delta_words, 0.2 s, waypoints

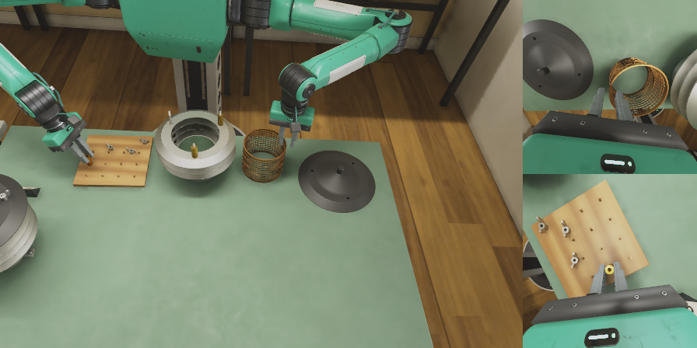R -439 898 739, 37 92 -10, -28 1 -96, 15. L 135 808 756, 0 100 0, -98 0 20, 22. Camera 945, 6 79 62, 100 -8 0

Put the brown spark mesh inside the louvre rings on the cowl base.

R right 0 close 15 L right 0
